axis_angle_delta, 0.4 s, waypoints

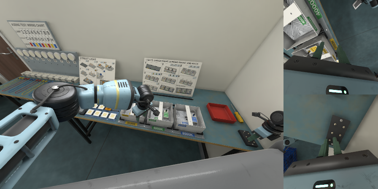R 266 -719 48, 0 0 -100, 18 -98 0, 15. L 457 -55 135, 10 8 -99, -53 85 2, 42. Base. Head -8 42. Camera 110 -12 639, 74 -10 -67, -14 -99 0

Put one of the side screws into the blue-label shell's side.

right position: -0.7 0.5 -1.7; rotation: 0.01 -0.01 -1.00 0.5
left position: 0.0 0.0 0.0
base: 0.0 0.0 0.0
head: -0.1 -0.1
